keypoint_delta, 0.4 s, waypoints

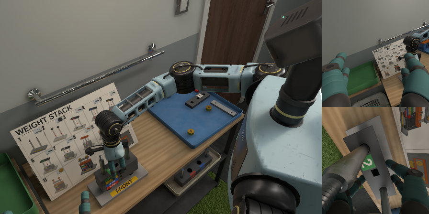R -144 763 533, 1 100 0, -35 1 94, 56, tips 19 -44 131, 19 28 131, -19 43 132, -19 -27 131. L -195 455 208, -51 7 86, 83 32 47, 112, tips 19 66 131, 19 -66 131, -19 -66 131, -19 66 131. Base. Camera 871, 2 66 75, 100 -3 0

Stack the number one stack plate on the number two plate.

R500501500506500486496500514t500492499i500505499m500509499r500494500 L500500500501500499501499499 B500500500
